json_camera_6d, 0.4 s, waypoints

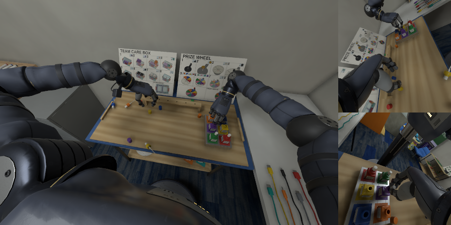R 251 43 596, -7 66 75, -53 61 -59, 4, tips 15 37 124, 24 55 126, 6 56 125, -10 42 56, -22 42 51. L -109 -43 575, 0 61 79, -98 17 -13, 34, tips 15 -22 124, 23 -71 125, 6 -71 125, -10 -40 66, -21 -40 59. Base. Head 23 53. Camera 625, 0 -61 -79
{"right": {"position": [0.251, 0.043, 0.596], "rotation": [0.842, 0.440, -0.311, -0.535, 0.607, -0.588], "gripper": 0.004, "thumb": [0.015, 0.037, 0.124], "index": [0.024, 0.055, 0.126], "middle": [0.006, 0.056, 0.125], "ring": [-0.010, 0.042, 0.056], "little": [-0.022, 0.042, 0.051]}, "left": {"position": [-0.109, -0.043, 0.575], "rotation": [0.209, 0.777, -0.593, -0.978, 0.166, -0.126], "gripper": 0.034, "thumb": [0.015, -0.022, 0.124], "index": [0.023, -0.071, 0.125], "middle": [0.006, -0.071, 0.125], "ring": [-0.010, -0.040, 0.066], "little": [-0.021, -0.040, 0.059]}, "base": [0.000, 0.000, 0.000], "head": [0.400, 0.917]}

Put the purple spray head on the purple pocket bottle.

{"right": {"position": [0.251, 0.047, 0.601], "rotation": [0.808, 0.480, -0.342, -0.585, 0.581, -0.566], "gripper": 0.000, "thumb": [0.017, 0.051, 0.119], "index": [0.022, 0.047, 0.123], "middle": [0.006, 0.049, 0.122], "ring": [-0.010, 0.043, 0.056], "little": [-0.021, 0.041, 0.052]}, "left": {"position": [-0.109, -0.043, 0.575], "rotation": [0.209, 0.777, -0.593, -0.978, 0.166, -0.126], "gripper": 0.034, "thumb": [0.015, -0.022, 0.124], "index": [0.023, -0.071, 0.125], "middle": [0.006, -0.071, 0.125], "ring": [-0.010, -0.041, 0.065], "little": [-0.021, -0.040, 0.059]}, "base": [0.000, 0.000, 0.000], "head": [0.400, 0.917]}
